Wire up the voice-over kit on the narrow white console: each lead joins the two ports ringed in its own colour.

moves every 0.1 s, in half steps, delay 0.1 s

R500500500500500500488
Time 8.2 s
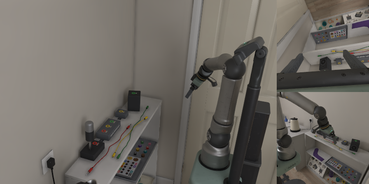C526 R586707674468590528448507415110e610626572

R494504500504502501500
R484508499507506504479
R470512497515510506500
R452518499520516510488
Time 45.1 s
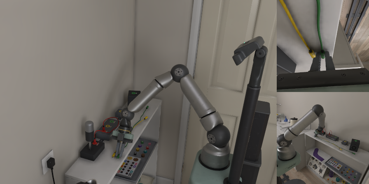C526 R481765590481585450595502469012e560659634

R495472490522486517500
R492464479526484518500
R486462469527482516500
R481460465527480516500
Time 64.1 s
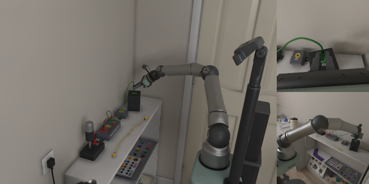C526 R499728731424563518522498598012e608669660

hold
hold
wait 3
R501502498499500502500
R501506496501500502500
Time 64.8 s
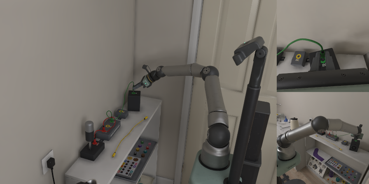C526 R499729731424562517522500598012e608670661

R501508496501500502500
R499508498
R500510500
R500510500
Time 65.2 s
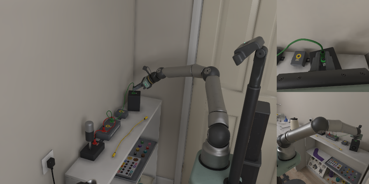C526 R499730730423561518522499598012e610671662

R500510500
R500512500
R500516500
R500516500
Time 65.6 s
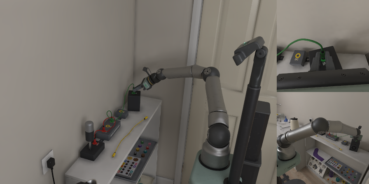C526 R499732730422560518522499598012e610672662

R498520499
R498518499
R498522499
R498526499
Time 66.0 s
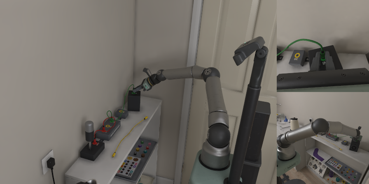C526 R499733730422560518522499598012e611673663

R498530499
R498530499
R498530499
R498536499
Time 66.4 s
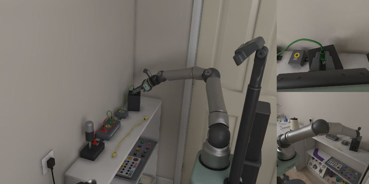C526 R499734730421559519522499597012e611674663

R498538499
R498504501499500498500
R498502501497500495500
hold
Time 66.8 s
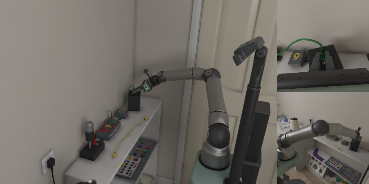C526 R499735730421559518522500597012e612675664

R500502500501500498500
hold
hold
R501502498499500498500
R501500498
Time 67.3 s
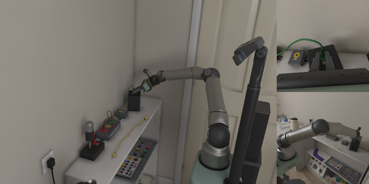C526 R499735730422559518522499597012e611674663

R501500498499498498500
hold
hold
R501500498501500498514
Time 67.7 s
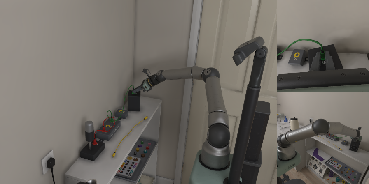C526 R499735730422560518522499598012e610674663

hold
hold
hold
hold
